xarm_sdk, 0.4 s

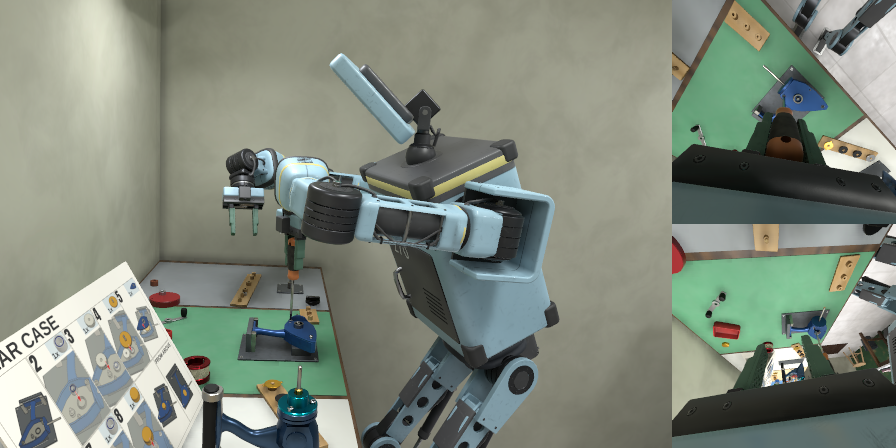R 470 -287 230, 2 56 -83, -100 2 -1, 48. L 380 -60 204, -1 0 -100, -29 96 0, 32. Base. Camera 660 1098 540, -30 -93 -19, -95 30 7
right.set_servo_cartesian([469.7, -287.4, 229.8, -179.4, 34.1, -90.6])
right.set_gripper_position(372)
left.set_servo_cartesian([380.3, -60.3, 204.0, 179.8, -0.7, -163.0])
left.set_gripper_position(250)
base.move(0.0, 0.0, 0.0)

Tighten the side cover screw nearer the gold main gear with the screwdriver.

right.set_servo_cartesian([469.8, -287.5, 229.6, -179.5, 34.1, -90.6])
left.set_servo_cartesian([381.2, -60.7, 204.1, 179.8, -0.6, -108.8])
left.set_gripper_position(0)
